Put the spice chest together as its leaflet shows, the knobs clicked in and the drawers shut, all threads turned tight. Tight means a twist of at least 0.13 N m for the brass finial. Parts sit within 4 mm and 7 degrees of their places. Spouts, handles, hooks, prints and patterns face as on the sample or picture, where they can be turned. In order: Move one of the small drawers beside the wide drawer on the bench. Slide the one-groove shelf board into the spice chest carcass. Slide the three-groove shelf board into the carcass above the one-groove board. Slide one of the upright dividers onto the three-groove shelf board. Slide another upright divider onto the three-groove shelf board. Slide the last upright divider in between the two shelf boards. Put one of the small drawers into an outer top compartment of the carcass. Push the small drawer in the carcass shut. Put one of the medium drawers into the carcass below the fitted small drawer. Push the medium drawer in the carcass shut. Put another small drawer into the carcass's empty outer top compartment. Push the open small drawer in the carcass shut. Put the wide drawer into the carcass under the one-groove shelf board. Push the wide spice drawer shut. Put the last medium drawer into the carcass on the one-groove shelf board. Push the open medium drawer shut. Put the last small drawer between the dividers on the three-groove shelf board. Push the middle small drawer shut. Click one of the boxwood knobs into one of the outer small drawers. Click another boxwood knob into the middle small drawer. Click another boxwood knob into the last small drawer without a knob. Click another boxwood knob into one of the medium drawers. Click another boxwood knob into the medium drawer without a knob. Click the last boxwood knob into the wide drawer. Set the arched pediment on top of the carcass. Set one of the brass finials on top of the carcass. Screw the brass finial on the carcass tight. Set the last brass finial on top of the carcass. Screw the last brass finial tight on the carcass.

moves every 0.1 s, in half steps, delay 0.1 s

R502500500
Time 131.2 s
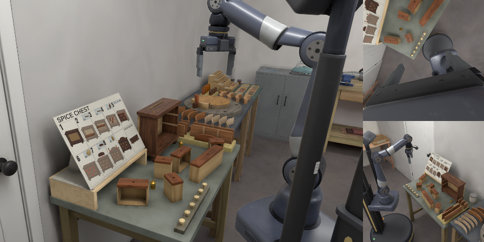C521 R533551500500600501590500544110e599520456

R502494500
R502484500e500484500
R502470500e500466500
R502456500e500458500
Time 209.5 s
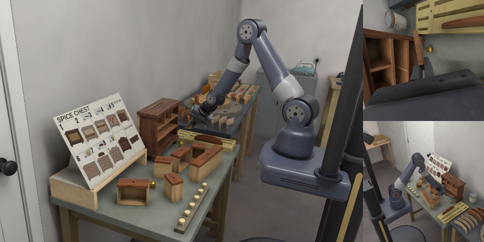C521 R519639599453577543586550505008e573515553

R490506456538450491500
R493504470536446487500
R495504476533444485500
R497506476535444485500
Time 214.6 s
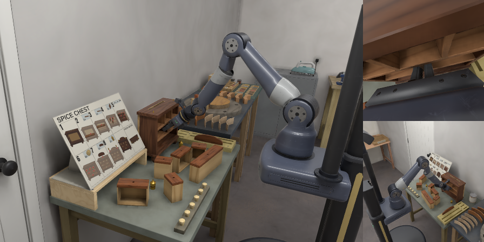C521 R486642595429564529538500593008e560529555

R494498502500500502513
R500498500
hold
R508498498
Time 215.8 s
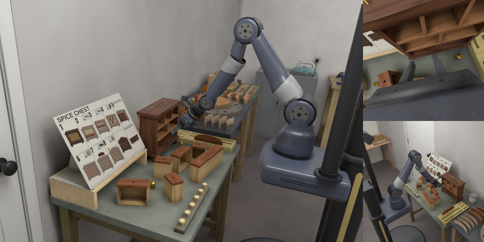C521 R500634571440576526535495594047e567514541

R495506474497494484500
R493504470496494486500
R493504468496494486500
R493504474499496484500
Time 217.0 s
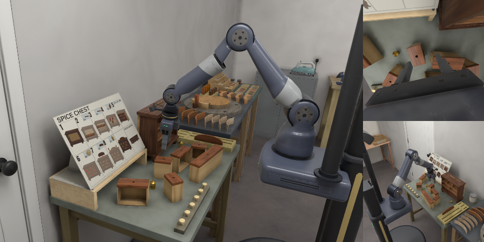C521 R491637537490599506517495598063e556519524

R497524482
R502520498
R504510502
R502504502
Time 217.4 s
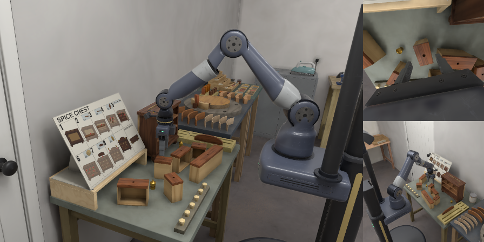C521 R489642531499600501516499599063e551525522

R502502502
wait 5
R502498502
hold
hold
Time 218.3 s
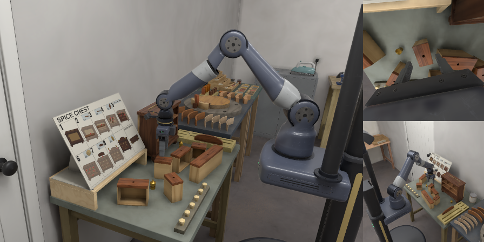C521 R489643532499600501516499599063e550525523

R504518500498500498500
R504538500498502498497
R504546502
R502544502
R502536500
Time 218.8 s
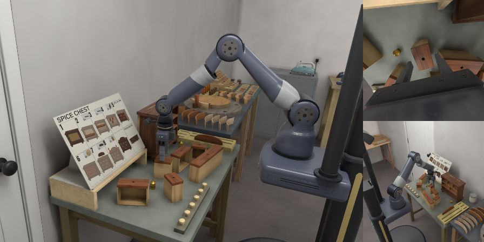C521 R490648532500600500517500599060e547529523

R502526500
R502512500
R502502500
hold
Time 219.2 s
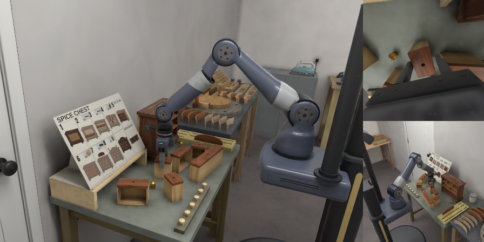C521 R490656532500600500517500599060e545533524

R504498500500500500475
hold
hold
hold
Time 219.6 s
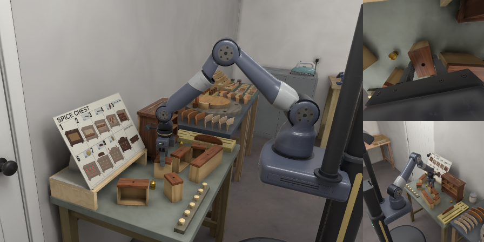C521 R490656532500600500517500599048e545533524

hold
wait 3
R502472500
R504442500500494502500
R510412498504478502500
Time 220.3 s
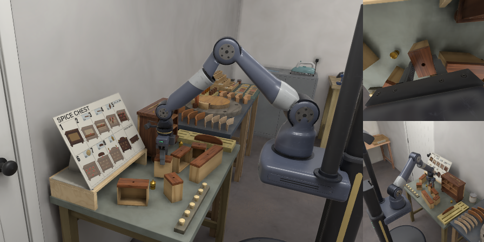C521 R490654532500600500517500599046e546531524

R518392495510464502500
R522374493512454504500
R526368495514448507500
R526368501516446511500
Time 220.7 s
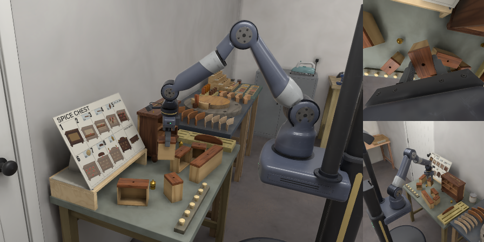C521 R493631531497600506493494600046e558516520

R528368507519446515500
R531372517521446521500
R535382529523448529500
R538408549525454541500
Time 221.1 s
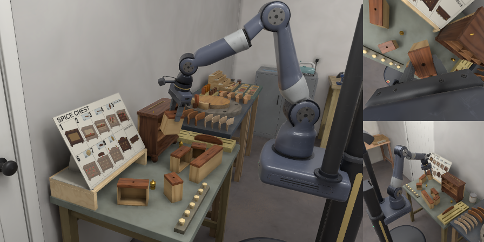C521 R499599533476596516451474583046e582500517

R540442569524464547500
R537488583518484547500
R533528589512500546500
R527552589507512540500
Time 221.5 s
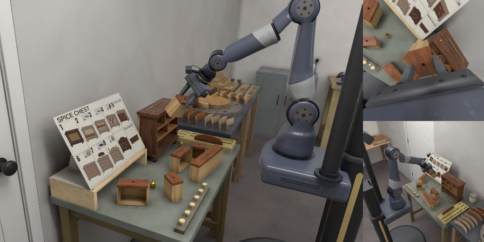C521 R507591548442578522450444567046e605493517

R527564591503518538500
R527566589503516534500
R529564591509512532500
R529560591519504527500
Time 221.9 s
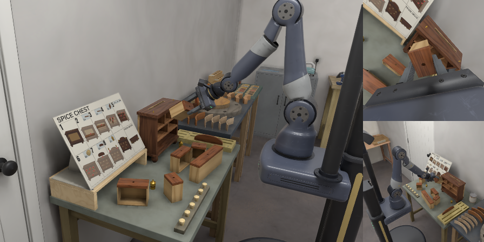C521 R513604567425559532474431568046e596495526

R527558589529496523500
R527554587539490523500
R527548583547486524500
R527540579553486524500
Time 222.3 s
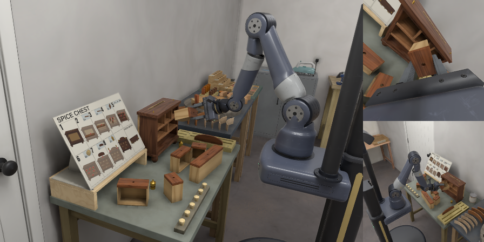C521 R519616586415536539486413548046e580509550

R523530571559486522500
R512520558555488518500
R500512544545490516500
R485506529528494509500
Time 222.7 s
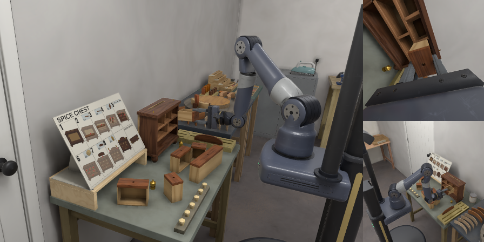C521 R523622599408509539496401513046e577533576

R479500517
R482498507
R492498502500500502500
R496498500
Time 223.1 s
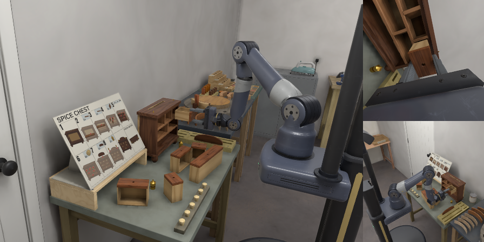C521 R519623604407500537500400500046e575539579

R498498500
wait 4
R500498498
hold
hold
R502498498
hold
hold
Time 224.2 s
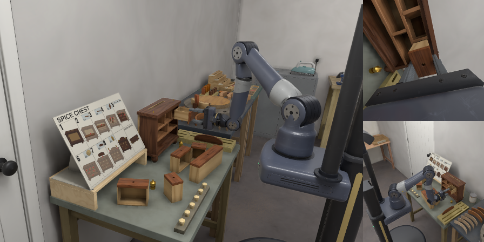C521 R518623604407500537500400500046e575539579

R496498502500502500500
R490498504
R488498504502502502500
R488498504
R488498504
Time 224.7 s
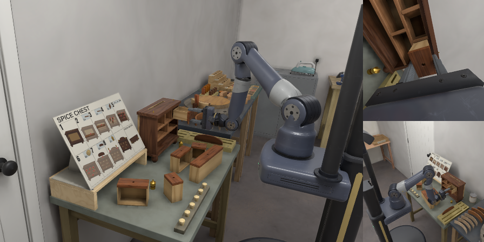C521 R517623605408500538500400500046e573539578

R490498504
hold
hold
R500498500500500500500
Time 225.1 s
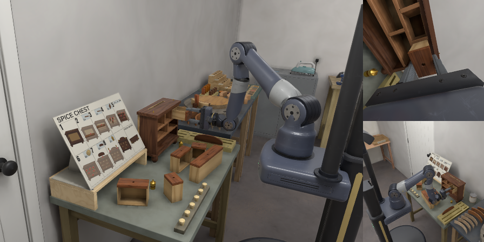C521 R514623606408499539501400499046e572539578

hold
hold
R486498504
R468498511
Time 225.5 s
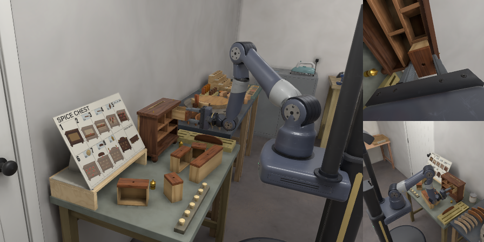C521 R514623606408499539501400500046e572539578

R459498517
R457498520
R466498513
R478498509500500500510
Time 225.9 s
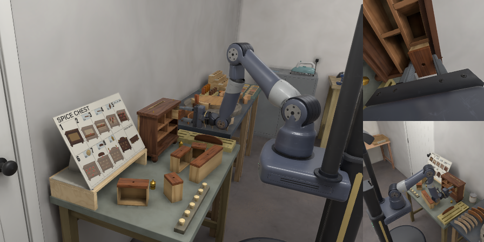C521 R505623610408499538501400499046e569540576

hold
hold
R502500498
R504500498
R512498494
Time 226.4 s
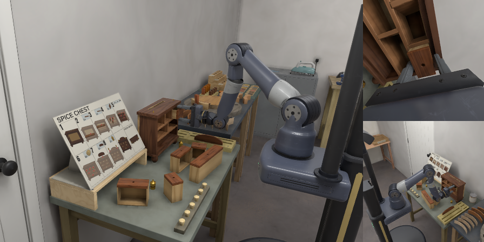C521 R503623611408499538501400499056e568541575

R522498489
R528498489
R528498489
R518498493
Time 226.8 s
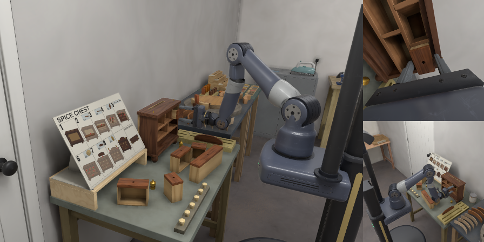C521 R506623609408499538501400499056e569540576

hold
hold
R500498500500500500467
hold
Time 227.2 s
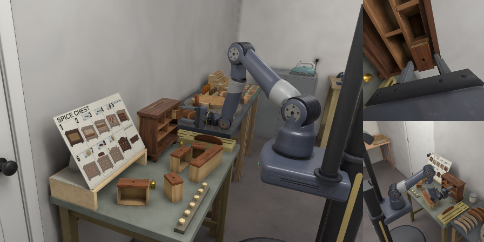C521 R508623608408499538501400499056e570540576

hold
hold
hold
hold
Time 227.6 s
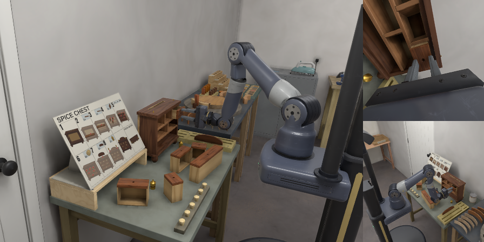C521 R508623608408499539501400500024e570540576

R500500500
R488500504
R474498511
R468498513
